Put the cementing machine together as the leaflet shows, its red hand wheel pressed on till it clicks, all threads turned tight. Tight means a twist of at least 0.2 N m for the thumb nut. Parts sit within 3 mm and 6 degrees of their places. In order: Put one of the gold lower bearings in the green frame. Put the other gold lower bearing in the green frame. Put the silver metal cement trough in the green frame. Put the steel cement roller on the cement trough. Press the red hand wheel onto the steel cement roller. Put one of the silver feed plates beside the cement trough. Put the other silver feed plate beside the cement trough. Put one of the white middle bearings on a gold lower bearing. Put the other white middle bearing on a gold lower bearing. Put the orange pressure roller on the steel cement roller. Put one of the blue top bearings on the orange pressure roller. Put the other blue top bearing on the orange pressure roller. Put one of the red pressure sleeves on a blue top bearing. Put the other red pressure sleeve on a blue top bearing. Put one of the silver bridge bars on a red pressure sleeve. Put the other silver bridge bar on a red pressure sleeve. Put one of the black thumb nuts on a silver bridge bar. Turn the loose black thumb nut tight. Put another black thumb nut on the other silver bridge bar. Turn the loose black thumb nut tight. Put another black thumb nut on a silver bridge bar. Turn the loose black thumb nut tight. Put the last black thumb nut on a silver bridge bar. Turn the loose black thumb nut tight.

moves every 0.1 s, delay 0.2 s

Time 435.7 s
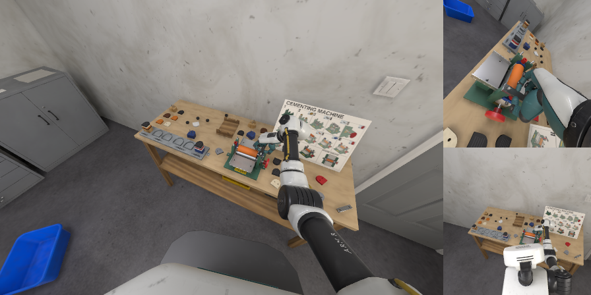C549 R552650374496600504412495547006t519532607i520559608m506545563r490543556l478542551e553606288

Rt501504499i500495498
Rt500499500i501500500
Rt500497500i501503500
Rt500495501i501505499
Rt499493501i499507499m500499504r500498504l501498502
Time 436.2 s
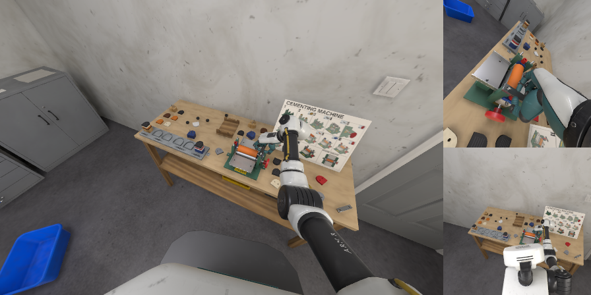C549 R552650374496600504412495547007t519531607i520561609m506545563r490543556l478542551e553606288

Rt499497500i498506500m500500506l501497503
Rt499499499i498503500m500500506r500498507l500498505
Rt499501499i498500500m500500506r500500504l500499504
R498491499t499501499m500499505r500500504
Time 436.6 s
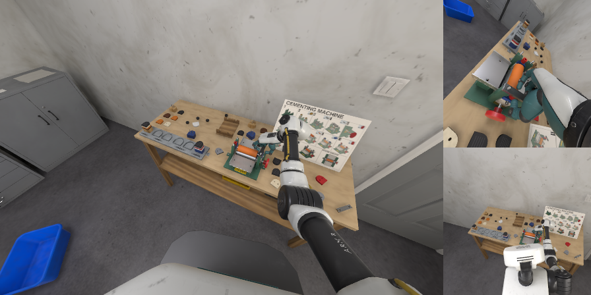C549 R552650374496600504412495547016t518525608i519568608m506544568r490541559l479539553e553606288

R499481499m500499504l501500502
R500469498r500500502
R502462497m500500501r500500502l501500502
R514470489500504499500l500500502
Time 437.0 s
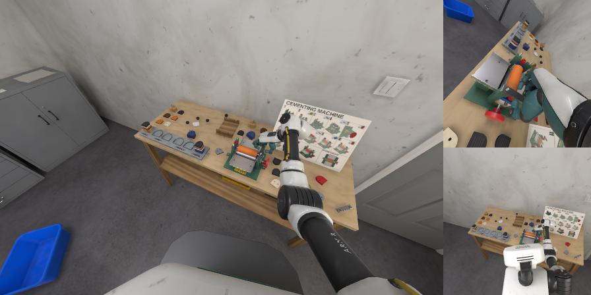C549 R552646374496600504412495547014t517526606i518567608m506544573r490541564l479539557e553605288

R530487478499508500500r500499501
R543506469499511500500r500499501
R548514467499512500500
R548519467499512500500
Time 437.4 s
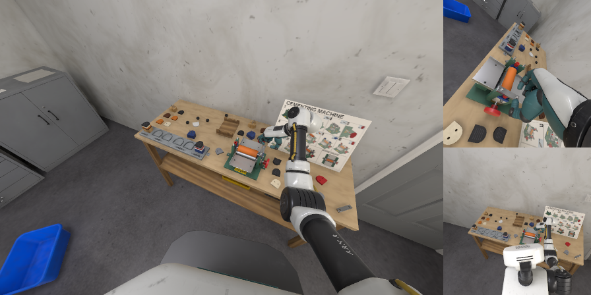C549 R560638369497600504415495553014t517527606i518567608m506544574r490541565l479539559e560610283

R547519467499512500500
R547520467499512500500
R547519467499512499500
R548520467499512499500
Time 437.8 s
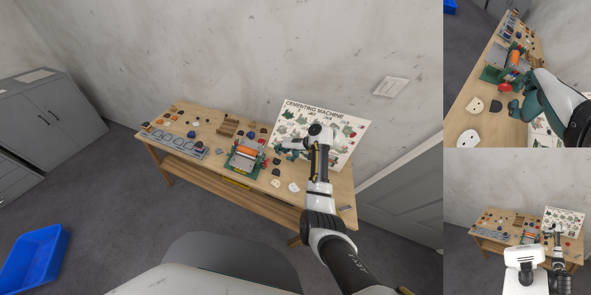C549 R579645356498600504425496566014t517526606i518567608m506544574r490540566l479539559e572618268

R547519467499512500500
R548520466499513500500
R547519467499513500500
R547519467499512499500
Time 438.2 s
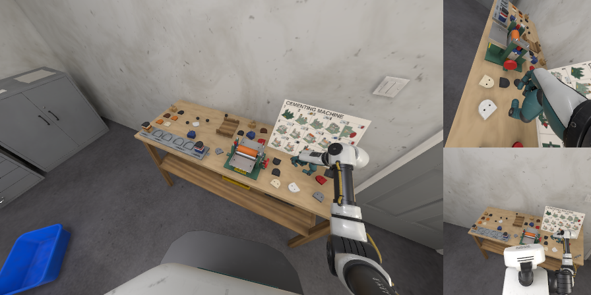C549 R597653344498600503437497578014t517526606i518567608m506544574r490540566l479539559e586618252

R547519467500512499500
R548519467500512499500
R548519467499512500500
R548519468499512500500
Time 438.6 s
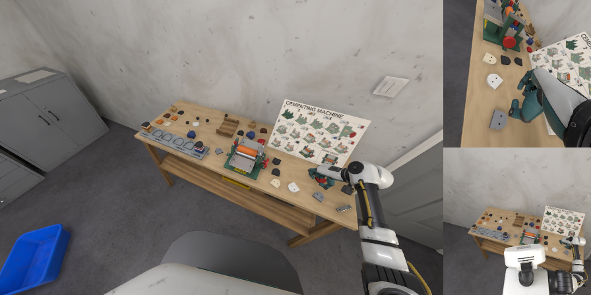C549 R616662331499600502451498587014t517526606i518567608m506544574r490540566l479539559e597614237

R547519468499512499500
R542517471500511499500
R536514474500510499500
R528511480500508500500
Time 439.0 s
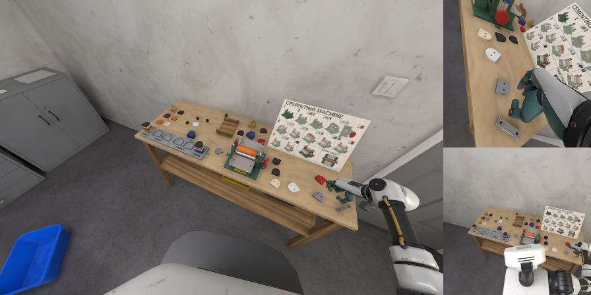C549 R634669319500600501465499594014t517526606i518567608m506544574r490540566l479539559e604608229

R520507485499505499500
R511503492499503499500
R504500497
R500499499
